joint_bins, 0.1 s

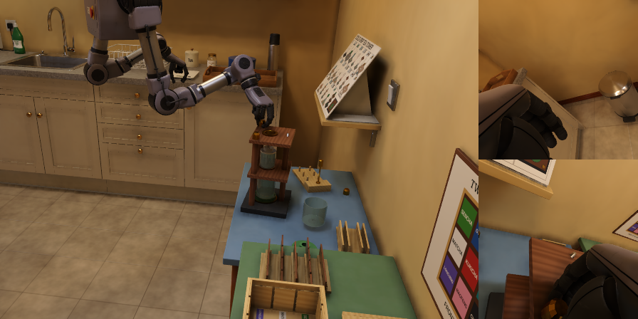R joints 4 4 107 -31 -97 65, 431 -386 303, 1 1 -100, 31 -95 -1, 17, tips 15 30 124, 22 64 125, 5 62 125, -12 42 57, -28 40 52. L joints -20 2 139 0 -80 -1, 346 285 320, 2 5 -100, -100 2 -2, 31, tips 15 -24 125, 23 -70 125, 5 -69 125, -11 -40 66, -27 -37 59. Torso joints 700. Base. Camera -352 -1622 792, 45 80 -40, 88 -47 5

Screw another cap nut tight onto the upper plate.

134 127 120 125 116 147 9 126 119 131 129 131 129 128 131 129 128 128 129 128 128 130 128 128 128 128 128 128 82 128 128 128 128 128 128 128 128 128 128 128 128 128 128 128 128 128 128 128
